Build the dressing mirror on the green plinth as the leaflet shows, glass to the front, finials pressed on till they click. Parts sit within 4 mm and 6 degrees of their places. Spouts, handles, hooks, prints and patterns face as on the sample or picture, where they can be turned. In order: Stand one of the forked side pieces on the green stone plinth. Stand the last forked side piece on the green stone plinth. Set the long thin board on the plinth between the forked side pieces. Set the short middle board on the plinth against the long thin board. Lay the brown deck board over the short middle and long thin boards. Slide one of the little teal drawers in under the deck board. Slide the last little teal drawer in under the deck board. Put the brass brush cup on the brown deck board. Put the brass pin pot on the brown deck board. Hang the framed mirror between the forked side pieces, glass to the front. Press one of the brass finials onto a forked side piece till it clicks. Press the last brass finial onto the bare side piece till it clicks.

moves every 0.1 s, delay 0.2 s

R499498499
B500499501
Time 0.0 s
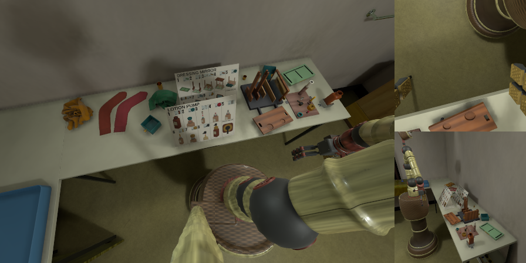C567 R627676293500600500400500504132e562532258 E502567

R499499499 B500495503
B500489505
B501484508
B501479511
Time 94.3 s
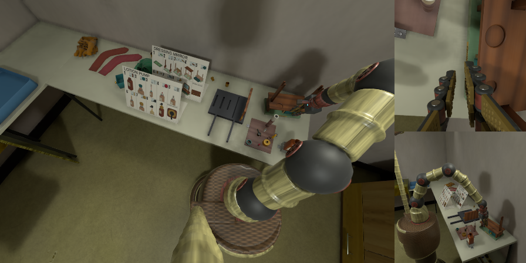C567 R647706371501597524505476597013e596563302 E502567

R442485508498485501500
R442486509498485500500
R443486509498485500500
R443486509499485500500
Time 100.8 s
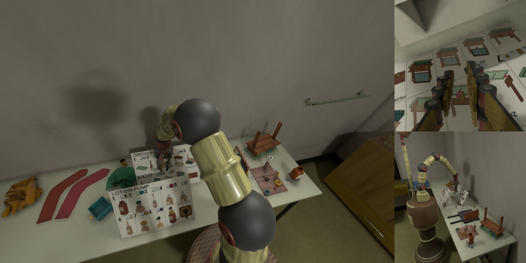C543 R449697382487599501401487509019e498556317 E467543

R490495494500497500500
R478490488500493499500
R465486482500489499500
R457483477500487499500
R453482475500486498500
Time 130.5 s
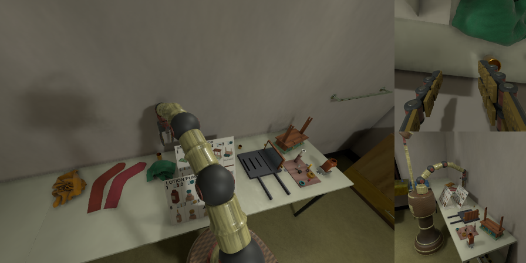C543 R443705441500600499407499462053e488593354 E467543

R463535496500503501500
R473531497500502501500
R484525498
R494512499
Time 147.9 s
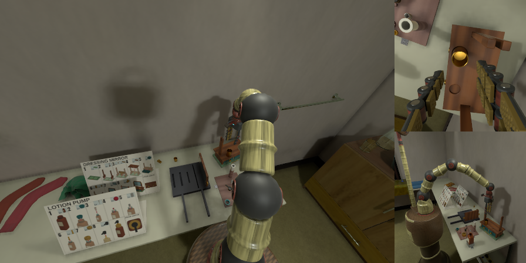C543 R558686431498600500441499580049e542565340 E467543

R451488500500493500500
R447507501501492500500
R448522500501492500500
R450526500501492500500
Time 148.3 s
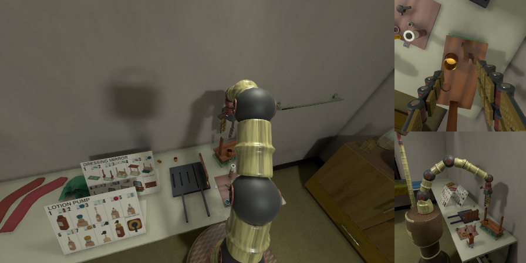C543 R544672432500600500435500576048e535560336 E467543

R451527499501492500500
R451527499501492500500
R450527499501492500500
R450528500502492500500
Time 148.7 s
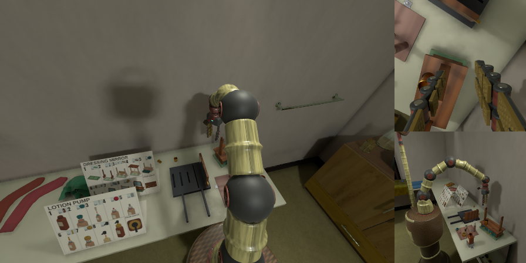C543 R525681433501600501427500568044e526563339 E467543

R451528500502492500500
R451527500501492500500
R450527500501492501500
R450528499501493501500
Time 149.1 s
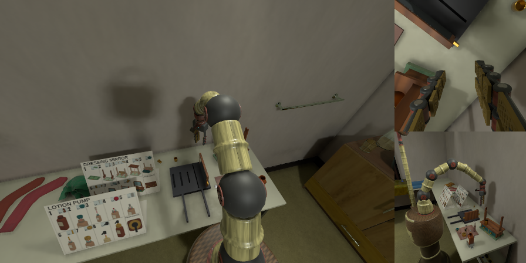C543 R504694434502600502420500559044e516570344 E467543

R451527500502493500500
R451528500502492500500
R452530500502492500500
R455533500502493501500
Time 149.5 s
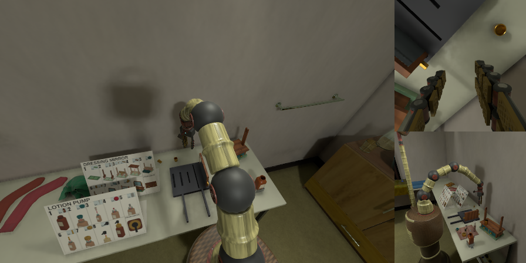C543 R484706434502600503414500550044e505579348 E467543

R460537500501494501500
R466541500501494501500
R477539500
R489532499501498501500
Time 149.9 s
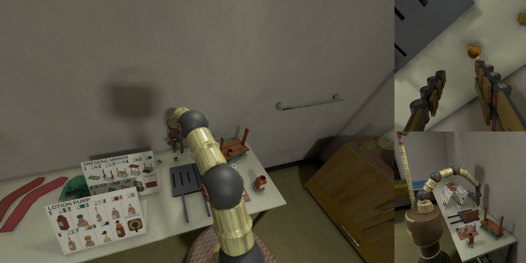C543 R462722435502600505408500540044e494591353 E467543

R497517499
R501505499
hold
hold
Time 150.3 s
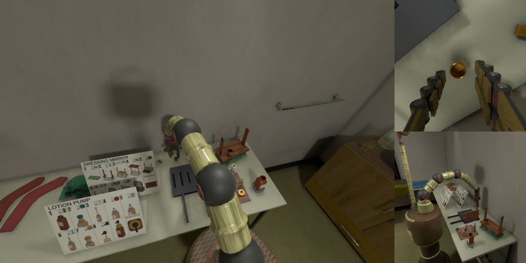C543 R456737435502600506407499536044e489601355 E467543

hold
hold
hold
R502498499
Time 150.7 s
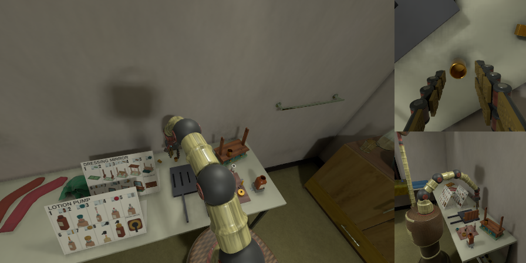C543 R455737435501600506407499536044e489601356 E467543

hold
hold
hold
R502508500
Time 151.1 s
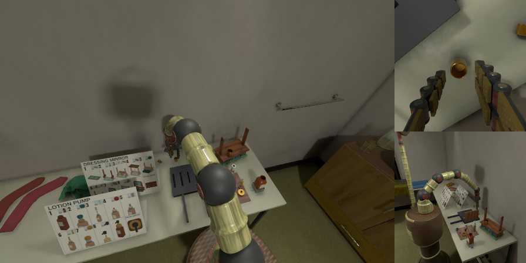C543 R456737435501600506407499536044e489601356 E467543

R503517500
R503522499
R501518500
R501510499
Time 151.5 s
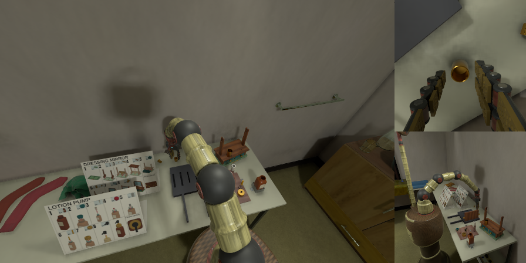C543 R456742436501600506407499536044e489604357 E467543

hold
hold
R501497498500500500460
R500498499500500499460
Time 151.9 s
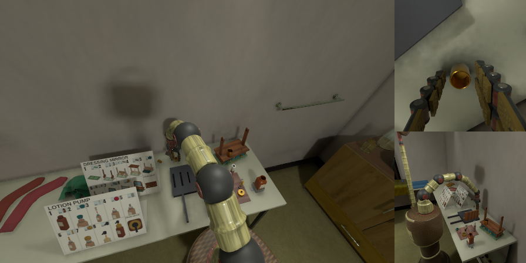C543 R456746435501600506407499536044e489607358 E467543

R500499500500500500460
R500499499
hold
R501497499501500500461
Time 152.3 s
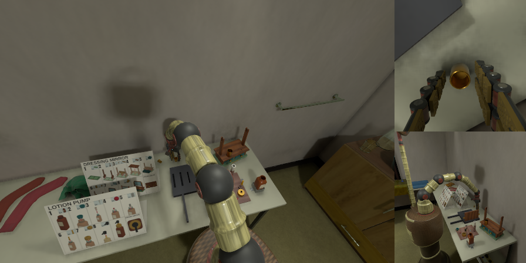C543 R456746436501600506407499536042e488608358 E467543

hold
hold
hold
hold
